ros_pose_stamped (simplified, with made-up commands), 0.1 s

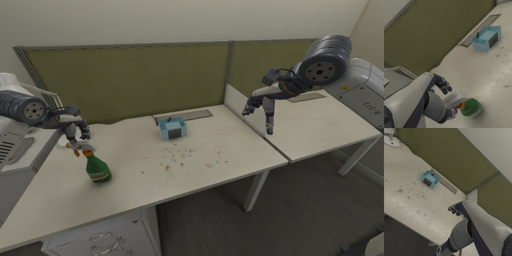R 450 -350 1086, 0 0 -100, 100 0 0, 96, tips 15 -12 123, 21 106 124, 4 106 125, -13 107 122, -28 104 102. L 668 238 980, 0 0 -100, -98 18 0, 38, tips 15 -19 125, 24 -72 125, 6 -73 125, -10 -40 66, -22 -39 60. Base. Head -18 35. Camera 134 -27 1337, 78 -25 -57, -31 -95 0
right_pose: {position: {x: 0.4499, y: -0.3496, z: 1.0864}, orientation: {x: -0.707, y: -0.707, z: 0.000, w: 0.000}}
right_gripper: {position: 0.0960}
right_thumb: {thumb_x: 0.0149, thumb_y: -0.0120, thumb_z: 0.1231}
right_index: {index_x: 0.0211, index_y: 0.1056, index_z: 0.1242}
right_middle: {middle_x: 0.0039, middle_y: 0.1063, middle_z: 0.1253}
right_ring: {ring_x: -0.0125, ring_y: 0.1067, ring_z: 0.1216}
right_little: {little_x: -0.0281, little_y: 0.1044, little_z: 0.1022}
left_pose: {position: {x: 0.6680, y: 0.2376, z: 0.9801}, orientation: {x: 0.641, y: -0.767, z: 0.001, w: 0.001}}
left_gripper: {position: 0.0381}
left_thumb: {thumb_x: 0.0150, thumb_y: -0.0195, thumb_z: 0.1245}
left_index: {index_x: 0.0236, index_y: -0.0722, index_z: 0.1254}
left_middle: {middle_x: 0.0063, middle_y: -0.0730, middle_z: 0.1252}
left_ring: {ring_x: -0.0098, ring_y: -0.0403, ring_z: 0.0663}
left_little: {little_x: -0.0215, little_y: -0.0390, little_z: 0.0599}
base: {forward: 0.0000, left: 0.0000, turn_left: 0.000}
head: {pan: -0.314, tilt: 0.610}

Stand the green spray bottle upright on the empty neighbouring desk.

right_pose: {position: {x: 0.4496, y: -0.3498, z: 1.0862}, orientation: {x: -0.707, y: -0.707, z: 0.000, w: 0.000}}
left_pose: {position: {x: 0.6680, y: 0.2377, z: 0.9665}, orientation: {x: 0.641, y: -0.767, z: 0.001, w: 0.001}}
left_gripper: {position: 0.0184}
left_thumb: {thumb_x: 0.0150, thumb_y: -0.0296, thumb_z: 0.1245}
left_index: {index_x: 0.0236, index_y: -0.0620, index_z: 0.1254}
left_middle: {middle_x: 0.0062, middle_y: -0.0613, middle_z: 0.1252}
left_ring: {ring_x: -0.0099, ring_y: -0.0403, ring_z: 0.0664}
left_little: {little_x: -0.0213, little_y: -0.0390, little_z: 0.0600}
